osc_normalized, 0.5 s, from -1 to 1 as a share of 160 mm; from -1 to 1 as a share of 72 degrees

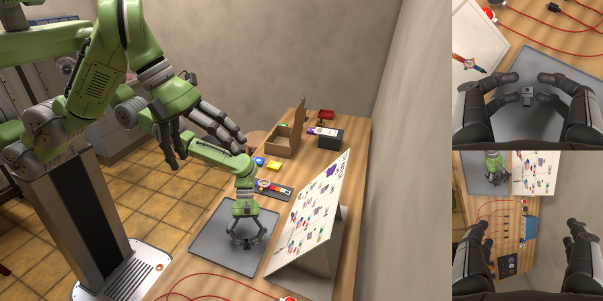R 694 -93 486, 41 11 -90, 90 8 42, 126, tips 18 -74 147, 18 74 147, -18 74 147, -18 -74 147. L 710 62 39, 27 -55 -79, -89 -45 1, 26, tips 18 21 131, 18 -21 131, -18 -21 131, -18 21 131. Base. Camera 933 -438 748, -41 74 -53, 89 46 -5

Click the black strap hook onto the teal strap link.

[0.000, 0.000, 0.000, 0.000, 0.000, 0.000, -1.00, 0.000, 0.000, 0.000, 0.000, 0.000, 0.000, 0.000, 0.000, 0.000, 0.000, 0.000, 0.000, -0.003, 0.012, -0.073, 0.000, 0.001, 0.014, 0.59, 0.000, 0.000, 0.000, 0.000, 0.000, 0.000, 0.000, 0.000, 0.000, 0.000, 0.000, 0.000, 0.000, 0.000, 0.000]
